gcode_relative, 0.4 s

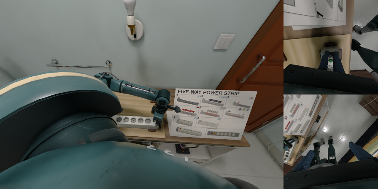R 367 -196 437, 0 0 -100, 0 -100 0, 110. L 363 214 76, 0 0 -100, -90 -43 0, 15. Base. Head 47 45. Camera 85 60 601, 48 52 -70, 73 -68 0

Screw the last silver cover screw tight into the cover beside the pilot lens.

T2 G91 G1 X3.6 Y5.0 Z0.2 A0.0 B0.0 C50.9 S14.7
